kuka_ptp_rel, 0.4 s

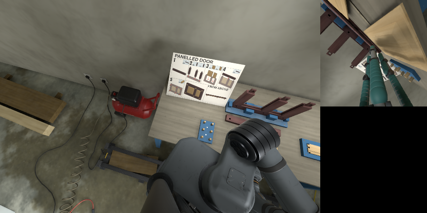R joints -6 121 93 105 37 65 -123, 371 -123 880, 87 29 -40, -38 -12 -92, 30. Torso joints 903. Base. Camera -10 203 1714, 33 23 -91, 57 -82 0

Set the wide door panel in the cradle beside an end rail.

PTP_REL {A1 25.60, A2 -5.14, A3 10.54, A4 -20.45, A5 -33.44, A6 19.75, A7 4.16}
SET_torso({t1 -3.1})
